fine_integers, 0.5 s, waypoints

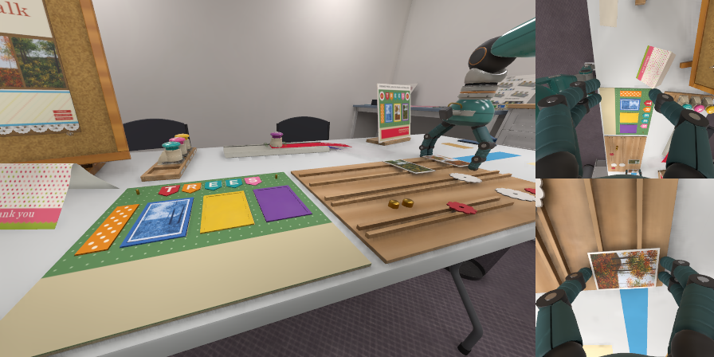R 519 -623 782, 0 0 -100, 100 1 0, 95, tips 0 -56 146, 12 56 147, -12 56 147. L 399 295 1045, 1 0 -100, 100 0 1, 67, tips 0 43 146, 12 -41 146, -12 -41 146. Base. Head -14 24. Camera 183 -23 930, 89 -23 -41, -25 -97 0
51864,-62310,78235,-22124,-22289,-70,9528,0,-5601,14622,1152,5634,14702,-1151,5641,14694,39853,29472,104468,22214,22173,76,6695,0,4274,14570,1152,-4134,14627,-1151,-4128,14639,0,0,0,-2495,4192

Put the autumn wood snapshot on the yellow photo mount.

51878,-62306,78904,-22121,-22291,-79,7479,0,-5239,14579,1151,5014,14653,-1151,5066,14648,39874,29448,104464,22217,22176,76,6751,0,4309,14564,1151,-4168,14628,-1151,-4163,14641,6,-6,0,-2490,4190
